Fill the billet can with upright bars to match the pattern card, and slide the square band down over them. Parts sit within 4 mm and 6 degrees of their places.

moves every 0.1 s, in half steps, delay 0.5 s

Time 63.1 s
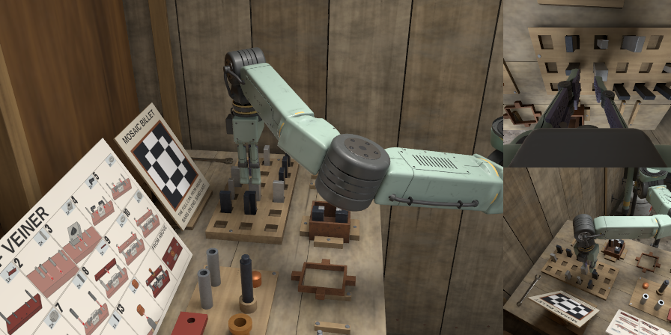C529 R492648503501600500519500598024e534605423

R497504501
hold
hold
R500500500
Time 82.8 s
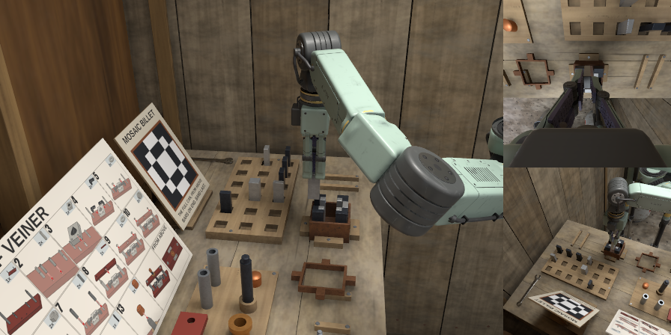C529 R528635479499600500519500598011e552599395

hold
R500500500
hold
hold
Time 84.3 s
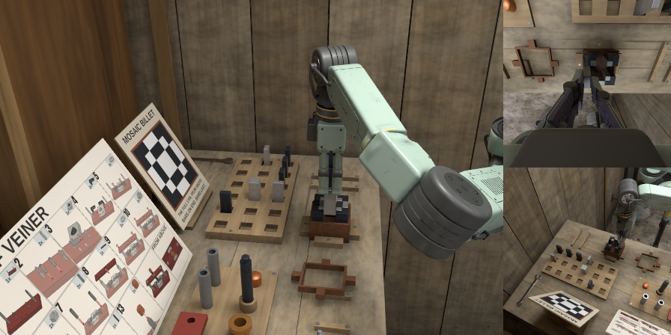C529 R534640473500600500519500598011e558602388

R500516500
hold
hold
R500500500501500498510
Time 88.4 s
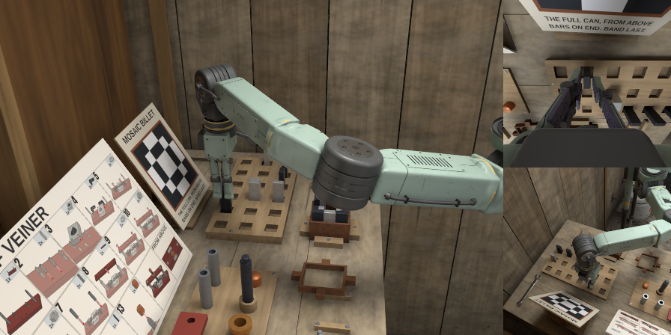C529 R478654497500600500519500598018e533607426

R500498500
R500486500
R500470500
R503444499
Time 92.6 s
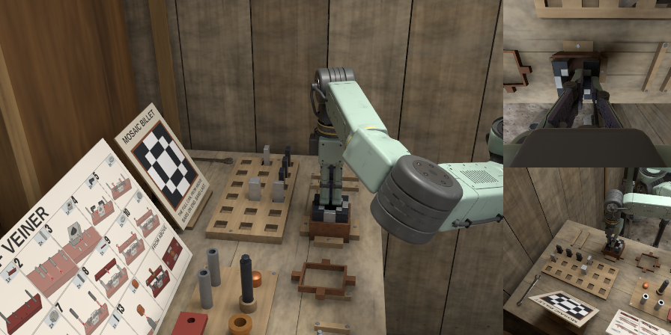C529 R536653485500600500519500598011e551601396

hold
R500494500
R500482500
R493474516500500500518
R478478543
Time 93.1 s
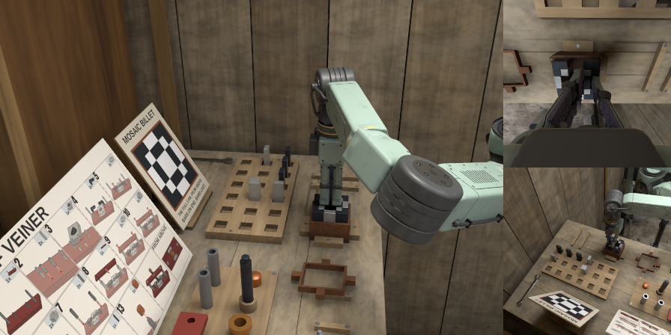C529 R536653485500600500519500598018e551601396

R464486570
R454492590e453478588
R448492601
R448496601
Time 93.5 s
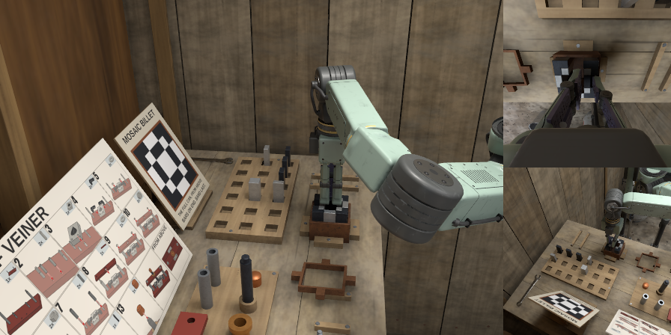C529 R536652485500600500519500598018e551601396

R448500603
R447500605
R448500603
R446500602
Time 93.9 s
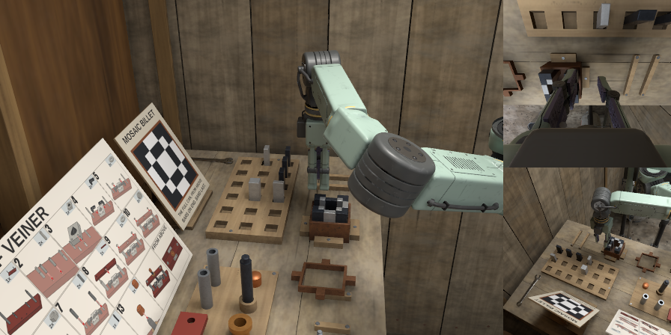C529 R530648498501600500519500598036e543597410

R446502600
R449504597
R458506585
R467508563
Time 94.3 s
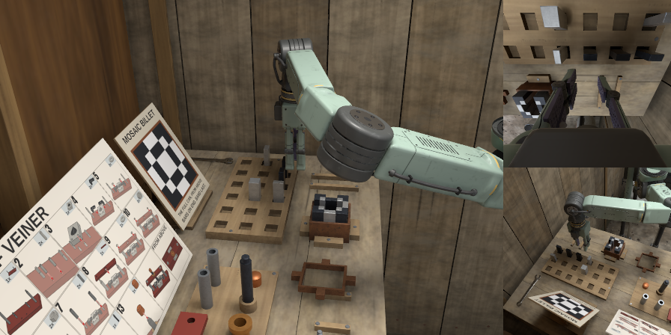C529 R519648520501600499519501598036e535596432

R479512539
R487512519
R494510506
hold
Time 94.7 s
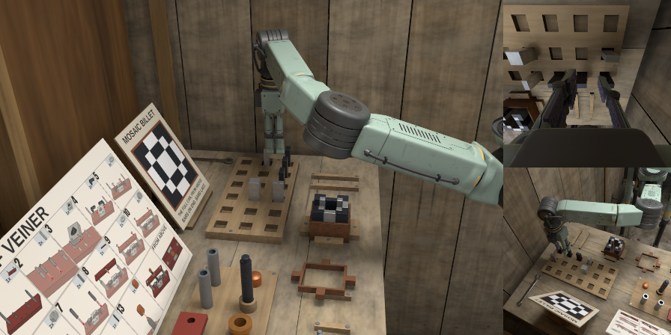C529 R508648541501600499519500598036e532599456

hold
R500500500
hold
hold
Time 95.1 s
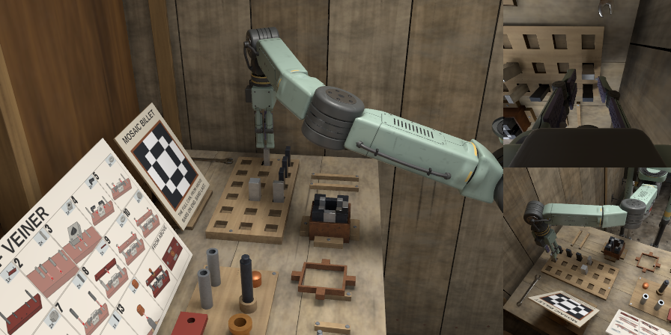C529 R503650551501600500519500598036e533601467

R499510502
R499518502500502500495
R500520500
R500512500
hold
R500502500
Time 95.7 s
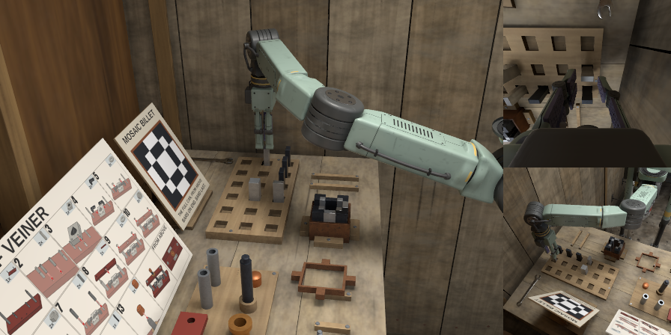C529 R503650551500600500519500598036e532601466

R500500500500500500468
hold
hold
R500500500
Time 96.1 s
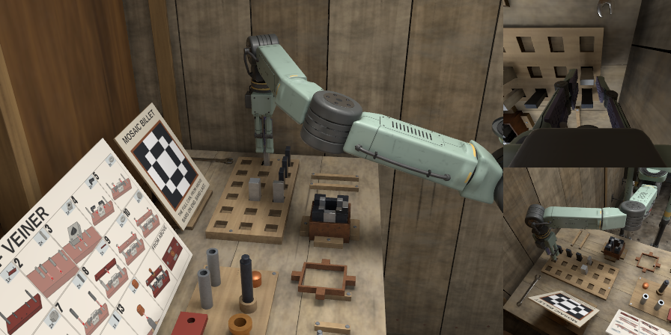C529 R503654551500600500520500598031e532603466

hold
hold
R500498500
R500486500
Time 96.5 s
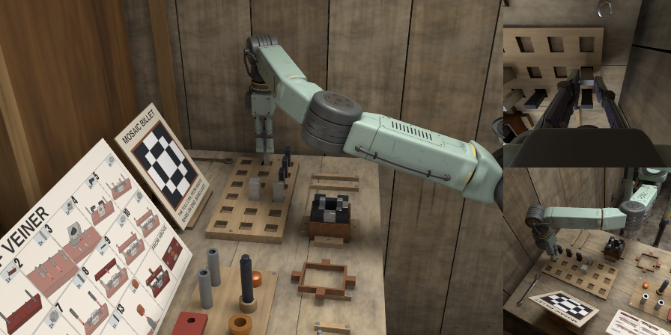C529 R503654551500600500520500598024e532603466

R501470498
R501444496
R506422489
R512424468
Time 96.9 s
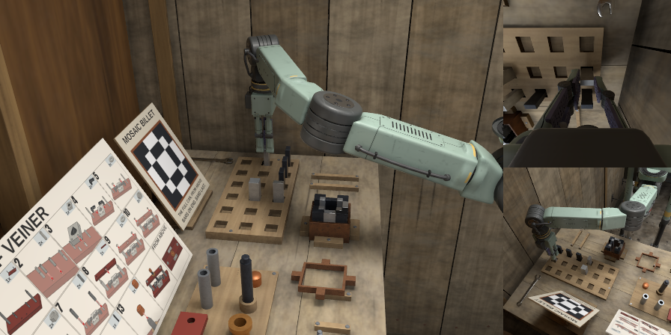C529 R503654551500600500520500598024e532603466

R521440442
R529464417500498500500
R537484400
R539498393
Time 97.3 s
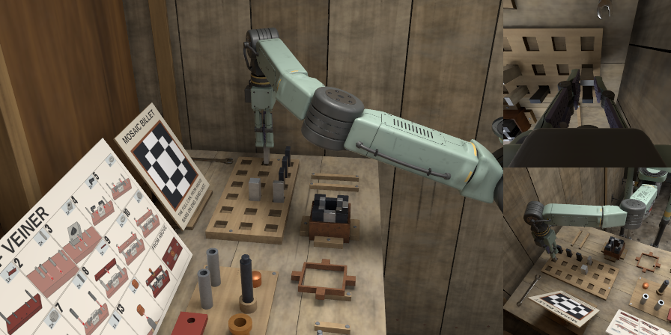C529 R503648551500600500520500598024e533600467

R540502391e518490386
R541500393e525492390
R541500393e533496393
R540500391
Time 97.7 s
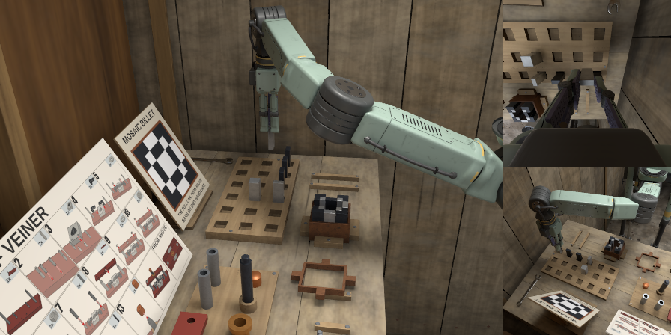C529 R507635540499600500519500598024e534593455

R539500393
R539502393
R536504402
R529506423
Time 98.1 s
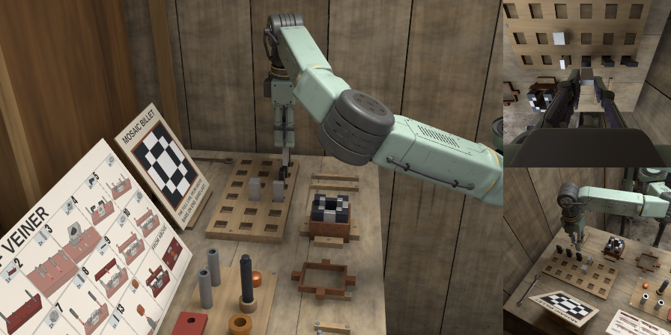C529 R515635517499600501519500598024e538591431

R519508447
R512510470
R505510485
R502506494
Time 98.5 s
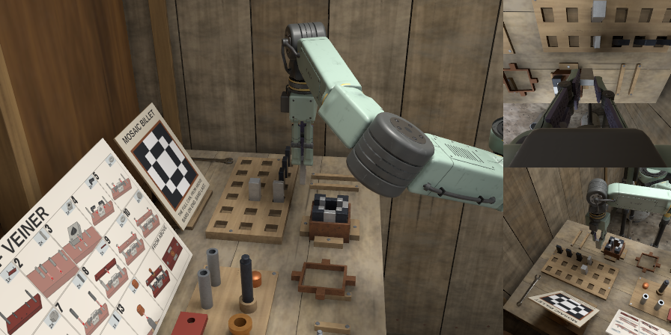C529 R523635495499600501519500598024e546593409

hold
R500500500
hold
hold
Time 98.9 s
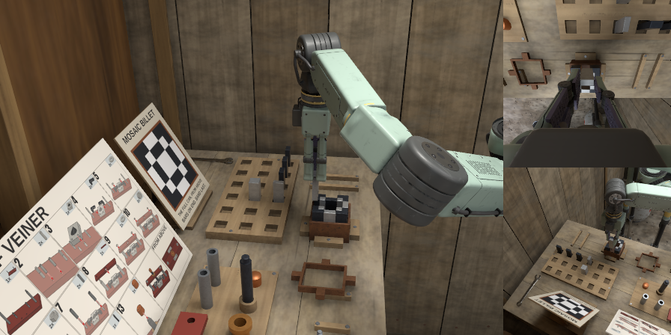C529 R528636482500600500519500598024e552596398

R500502500
R500504500
R500506500500502500500
R500510500
R500518500
R500526500
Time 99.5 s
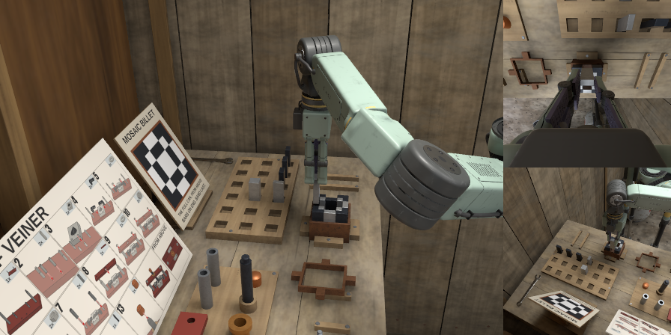C529 R528637482500600500519500598024e552596397

R500532500
R500536500e500510494
R500538500
R500536500
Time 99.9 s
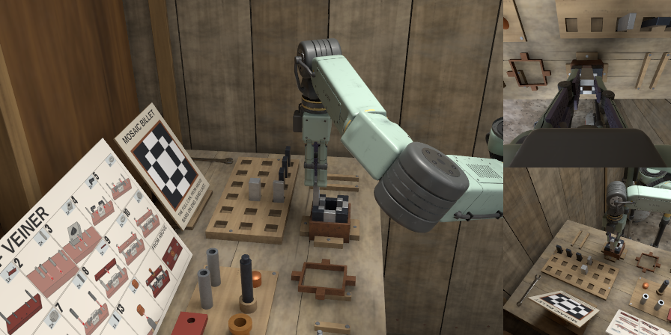C529 R528639482500600500520500598024e552597397

R500528500
R500516500
hold
hold
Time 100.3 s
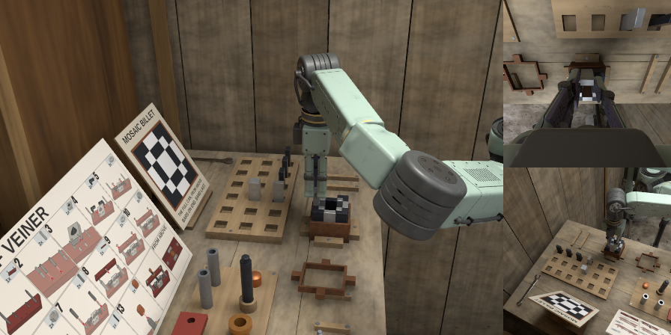C529 R528647482500600500520500598024e552600396

hold
R500500500500500500510
R500500500500500500507
hold
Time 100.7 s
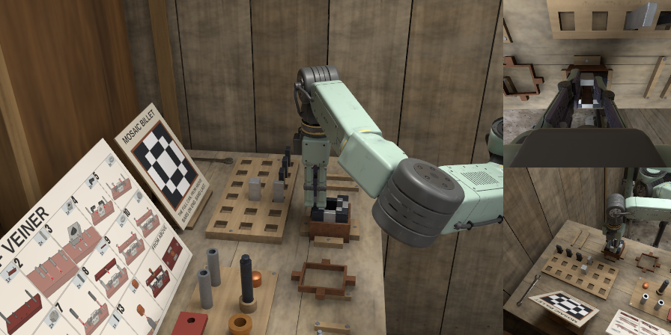C529 R528652482500600500520500598024e551602395

hold
R500496500
R500488500
R489484509500500500505
R469484526
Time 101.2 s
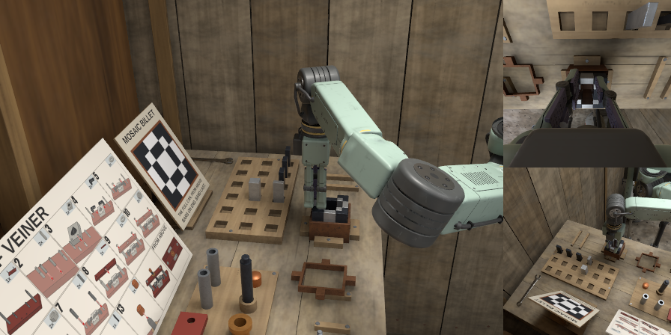C529 R528652482500600500520500598031e551602395

R446488543
R429492557
R421496563
R420500564
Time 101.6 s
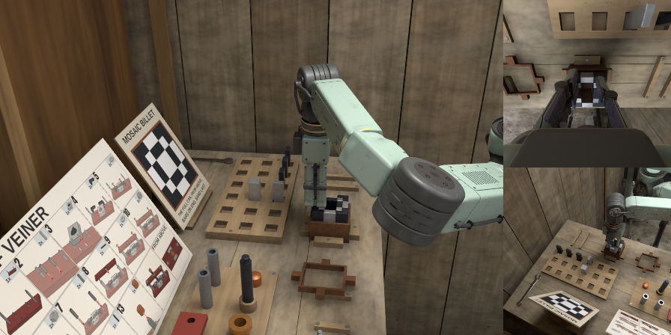C529 R528650482500600500520500598031e551602395

R421502563
R424504559
R438506549501498503500
R457508536
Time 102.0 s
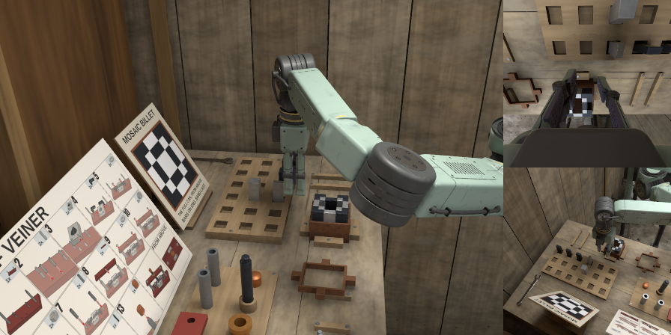C529 R516648491501600500520500598036e545600405

R475510519
R487510508
R494508504
hold
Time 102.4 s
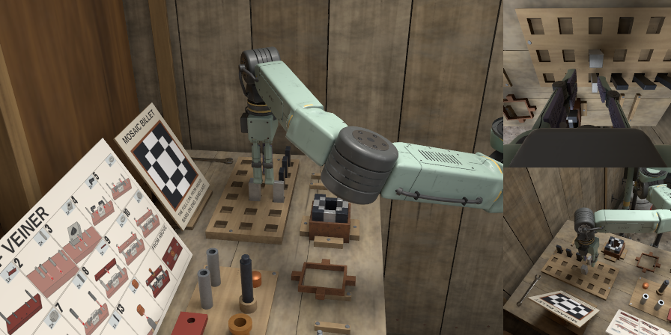C529 R500648504501600500520500598036e536601421

hold
hold
hold
hold
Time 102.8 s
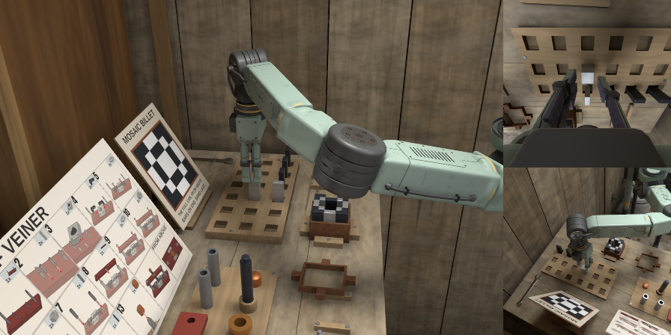C529 R495650508500600500519500598036e534603428

R501510498
R501518498500500500495
R501518498
R498512499
hold
R500502500
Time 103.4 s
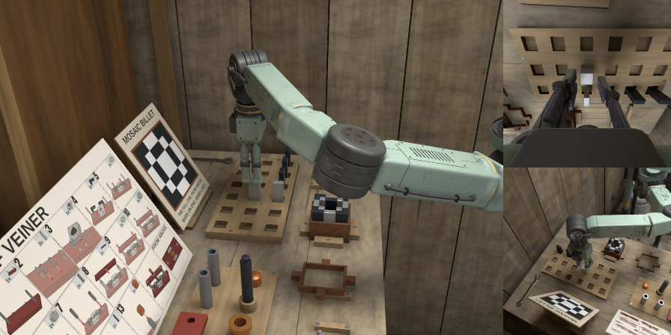C529 R495650509500600500519500598036e534603428

R502500501500500500469
hold
R500500500
hold
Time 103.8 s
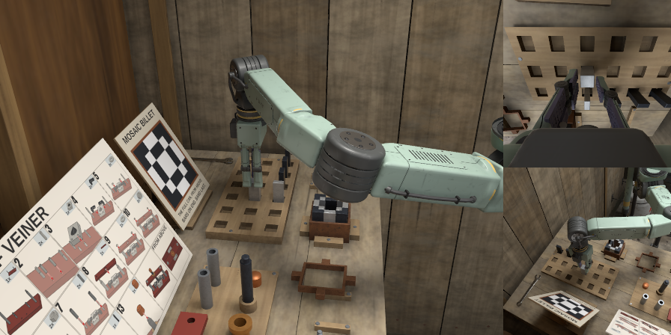C529 R495654508500600500519500598031e533604427

hold
hold
R500498500
R500486500
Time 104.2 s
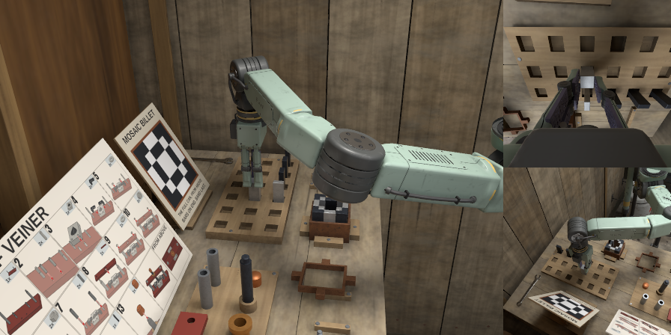C529 R495654508500600500519500598024e533604427

R500470500
R503446499
R506430496
R516430489
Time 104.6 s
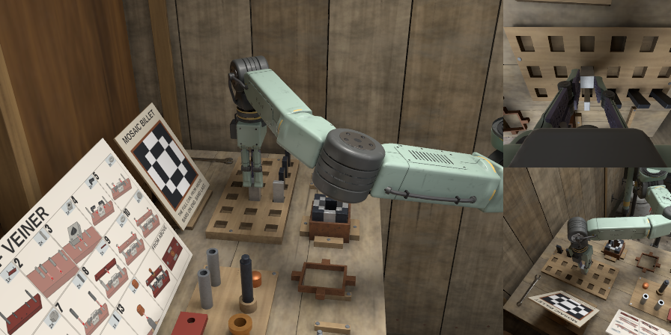C529 R495654508500600500519500598024e533604427

R530442480
R546460469
R562476459e530476447
R573488450e534484433
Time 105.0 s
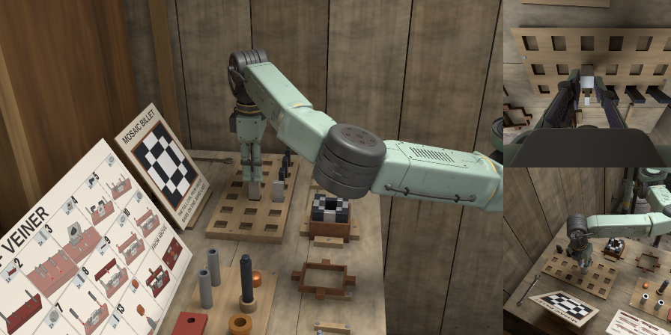C529 R495648508500600500519500598024e534602428

R583494445e538494428
R587498440e541500425
R587500440e544500430
R581502444e542504436
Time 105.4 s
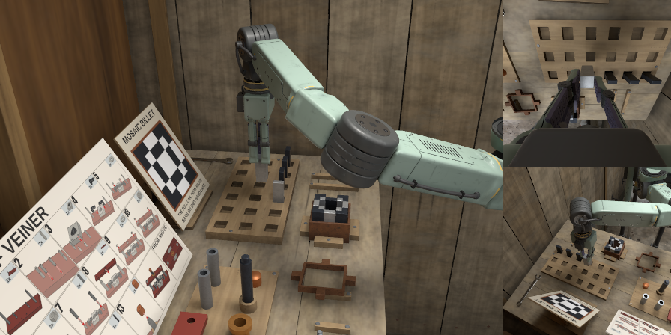C529 R501636504500600500519500598024e538596424

R573504450e539506443
R557506462e533506458
R537508476
R521508488
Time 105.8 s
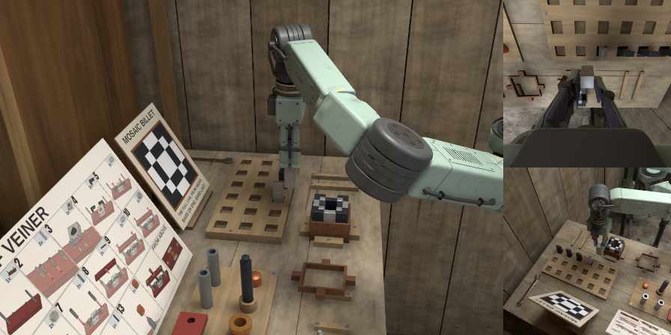C529 R518635493499600500519500598024e546594409

R511508493
hold
hold
hold
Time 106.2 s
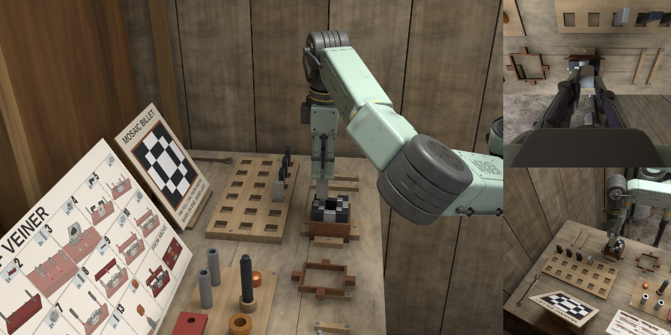C529 R532635482499600500519500598024e554595396

hold
hold
R500500500
R500504500
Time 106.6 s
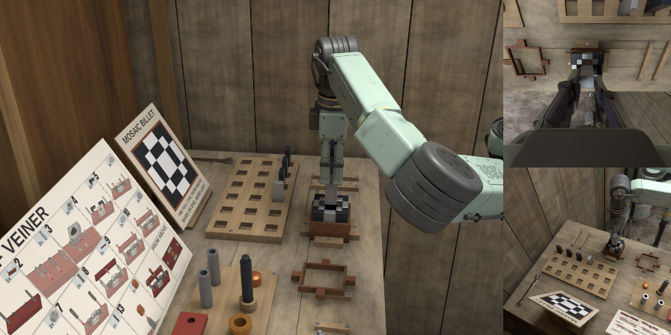C529 R535637480500600500519500598024e555596394

R500508500498500499500
R499510502
R501518503
R502524501
R501530498
R500534500
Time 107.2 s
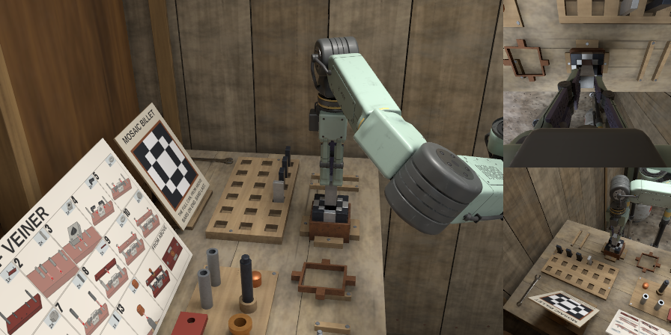C529 R535638480500600500519500598024e555596394

R500536500
R500536500
R500524500
R500512500
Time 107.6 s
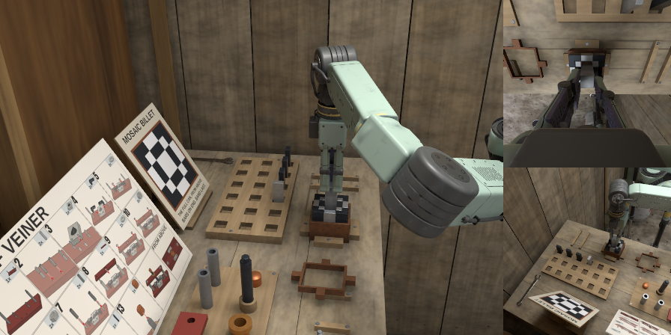C529 R535643480500600499519501598024e554597394

R500504500
R500500500
hold
hold
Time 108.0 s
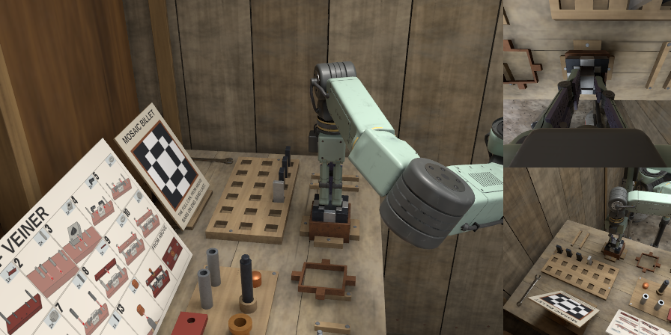C529 R535650480500600499519501598024e554601393

hold
R500500500500500500510
R500500500500500500507
hold
hold
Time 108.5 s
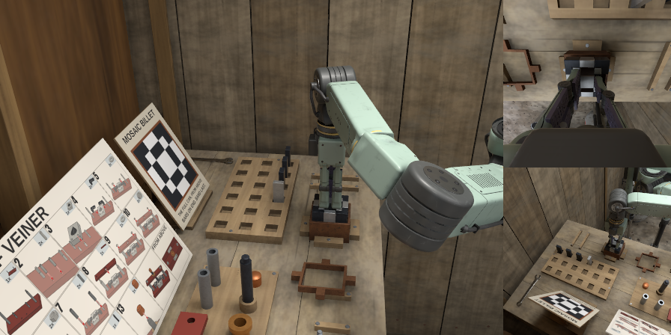C529 R535652480500600499519501598024e553602393

R500498500
R500492500
R497486503500500500493
R476484522
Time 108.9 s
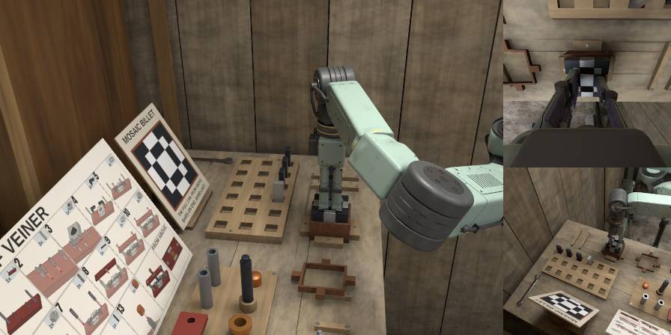C529 R535652480500600499519501598031e553602393

R455484542
R434490561
R424496572e451488574
R421500575502500501500e454494577
R424504572
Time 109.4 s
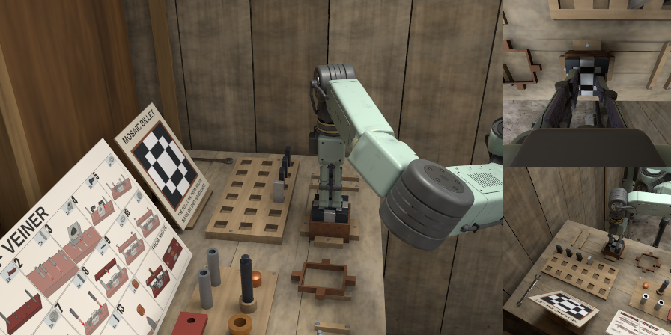C529 R535650480500600499519501598028e553601393

R440508556501500503500
R458510539
R477510520
R489510509
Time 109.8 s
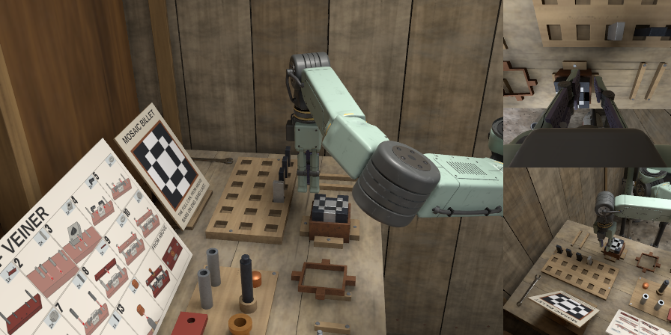C529 R523648492501600499519501598024e544599406

hold
hold
R500500500
hold
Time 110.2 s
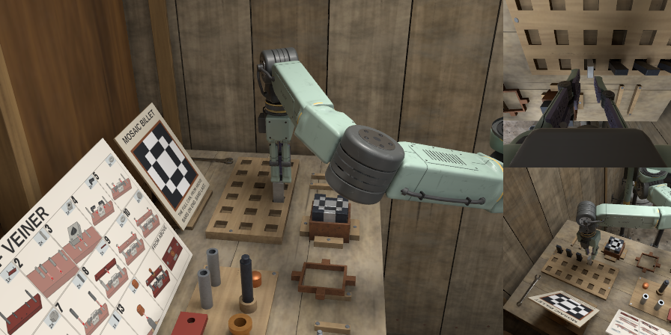C529 R510649505501600499519500598024e537600420

hold
R500510500
R499520502500498500495
R500520500
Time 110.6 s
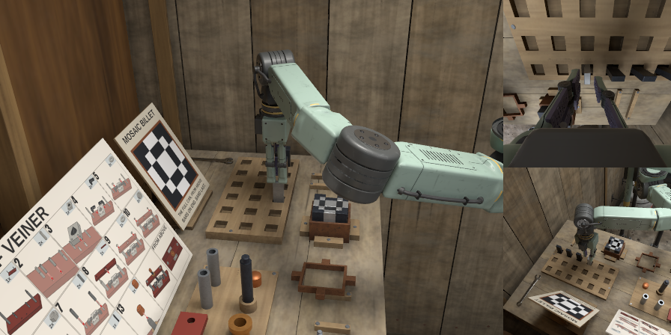C529 R509650506500600500519500598024e537601421

R500512500
hold
hold
R500500500500500500481
hold
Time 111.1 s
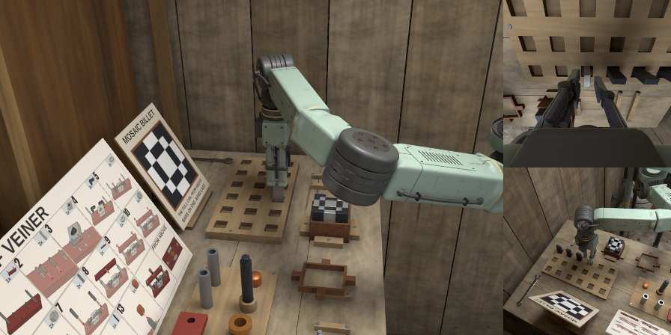C529 R509653506500600500518500598022e537602421

hold
hold
hold
hold
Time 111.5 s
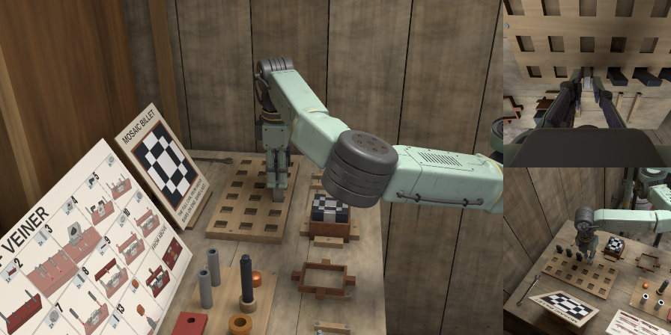C529 R509654506500600500518500598018e536602420

R500498500
R500486500
R500470500
R503450499
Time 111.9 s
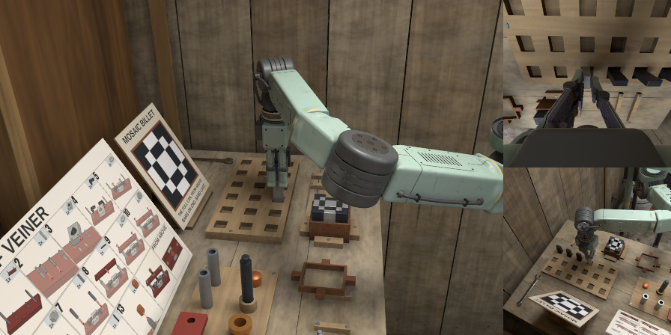C529 R509654506500600500518500598012e536602420

R505436497
R513434492
R524444485500502500500
R537460476
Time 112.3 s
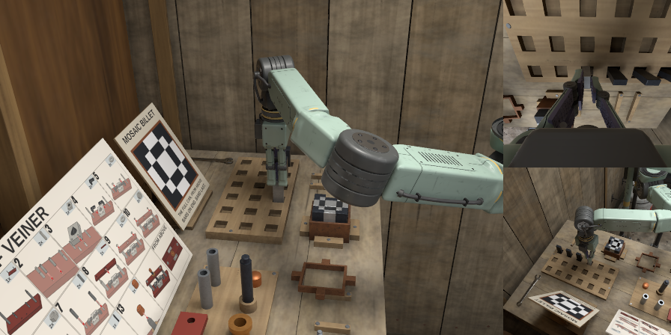C529 R509652506500600500518500598011e536602420

R548474469
R563484462
R574494455
R577500451e536494442
